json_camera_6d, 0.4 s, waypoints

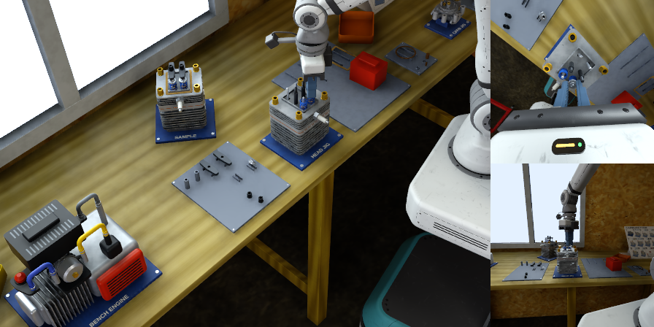R 153 -173 1602, 6 67 74, -4 -74 67, 15. Base. Camera 1247, -6 -67 -74
{"arm": {"position": [0.153, -0.173, 1.602], "rotation": [-0.997, 0.074, 0.017, -0.043, -0.739, 0.672], "gripper": 0.015}, "base": [0.000, 0.000, 0.000]}

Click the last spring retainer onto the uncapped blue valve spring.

{"arm": {"position": [0.143, -0.185, 1.581], "rotation": [-0.998, 0.023, 0.065, 0.027, -0.742, 0.670], "gripper": 0.000}, "base": [0.000, 0.000, 0.000]}
